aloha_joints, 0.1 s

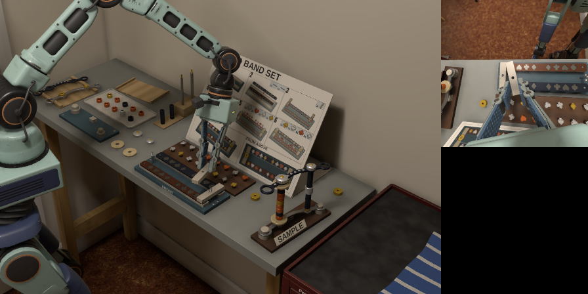R joints -3 46 -30 89 3 64 -52, 459 -222 93, -35 -20 -92, -47 88 -1, 19. Torso joints 395. Base. Camera -276 -1412 1093, 45 69 -56, 84 -55 0
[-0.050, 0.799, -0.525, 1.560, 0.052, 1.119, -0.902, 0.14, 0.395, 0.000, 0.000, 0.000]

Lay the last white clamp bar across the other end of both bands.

[-0.153, 0.754, -0.542, 1.656, 0.091, 1.114, -0.818, 0.09, 0.395, 0.000, 0.000, 0.000]
